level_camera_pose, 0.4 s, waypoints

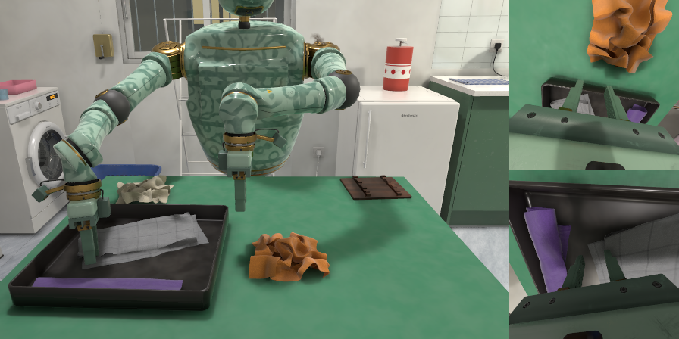R -338 447 692, 5 98 -19, -25 20 95, 37. L -32 370 777, 0 100 -7, -3 -7 -100, 40. Base. Camera 479, 0 36 93, 100 1 0
R416612423505598481475520595037 L492592444500600493497493400040 B500500500

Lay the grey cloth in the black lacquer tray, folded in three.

R417610426505598482472519594038
